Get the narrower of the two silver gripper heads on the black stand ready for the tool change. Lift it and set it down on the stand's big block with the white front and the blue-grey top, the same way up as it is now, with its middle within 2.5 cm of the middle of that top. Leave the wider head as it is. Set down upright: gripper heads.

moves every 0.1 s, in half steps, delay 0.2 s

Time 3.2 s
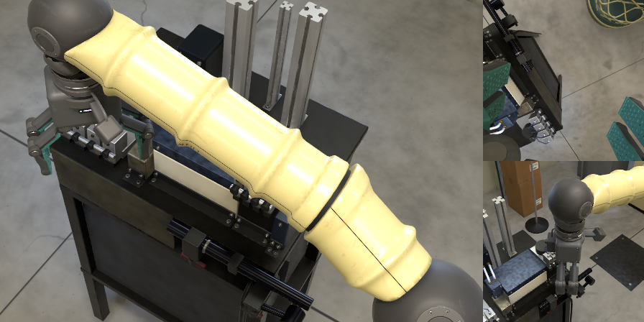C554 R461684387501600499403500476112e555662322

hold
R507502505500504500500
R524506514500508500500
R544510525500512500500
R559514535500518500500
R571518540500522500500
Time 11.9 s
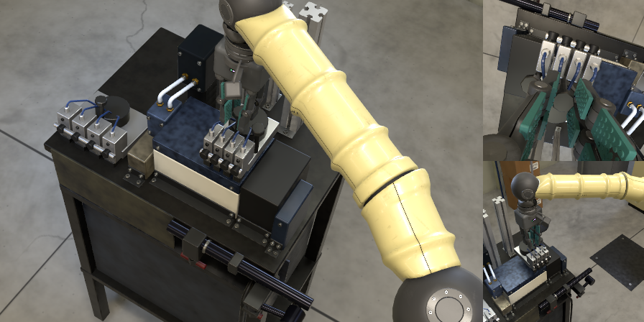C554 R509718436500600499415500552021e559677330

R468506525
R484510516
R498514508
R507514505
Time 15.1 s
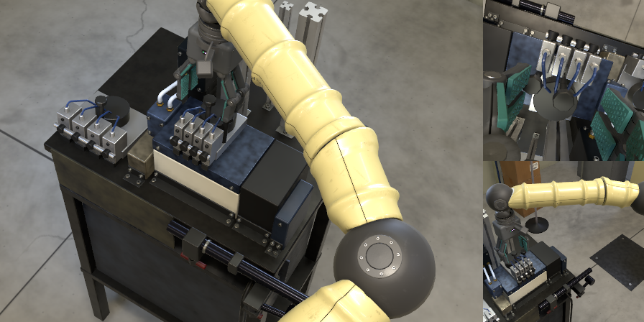C554 R499725448495600492415500552080e549676343

R482424473506500494500
R479436468506500494500
R479452468505500497500
R485470474
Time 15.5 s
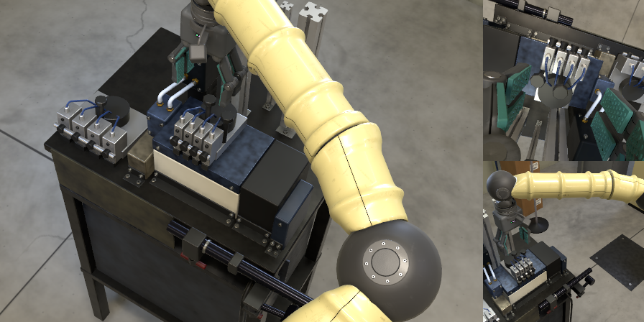C554 R497710445498600497415500552080e549670339

R490482483502500499500
R493494492
hold
R497498499
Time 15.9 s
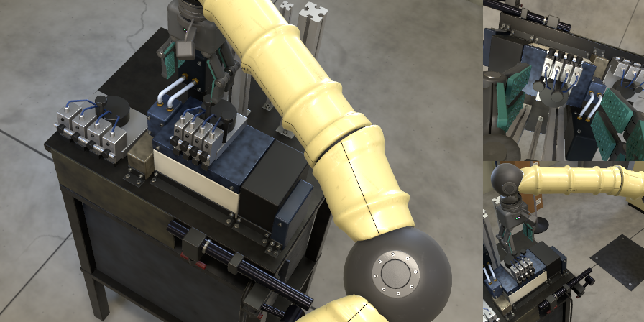C554 R493703439500600500415500552080e550668335

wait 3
R500498500
R503500501
R503500501
hold
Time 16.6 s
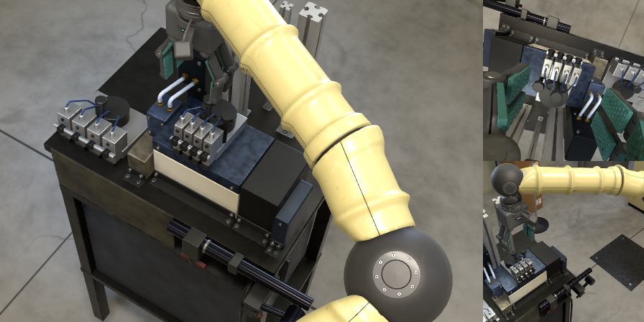C554 R493702439500600500415500552080e550668335

hold
hold
hold
hold
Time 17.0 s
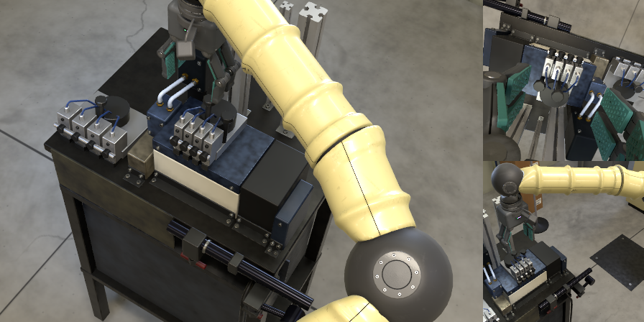C554 R494703439500600500415500552080e550668335

hold
hold
hold
hold
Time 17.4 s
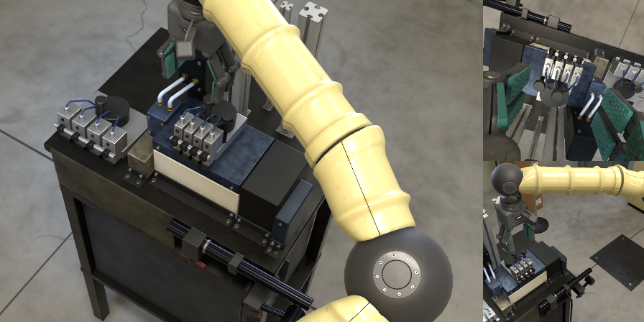C554 R494703439500600500415500552080e550668335

hold
hold
hold
hold
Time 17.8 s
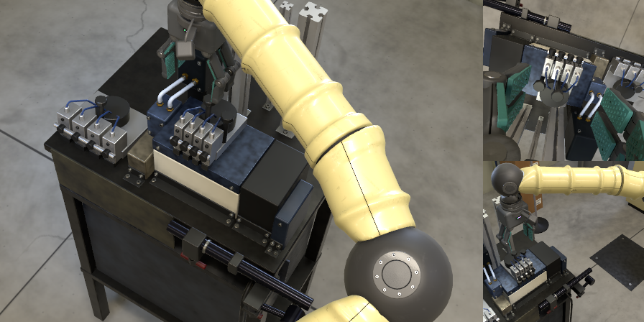C554 R494703439500600500415500552080e550668335

done
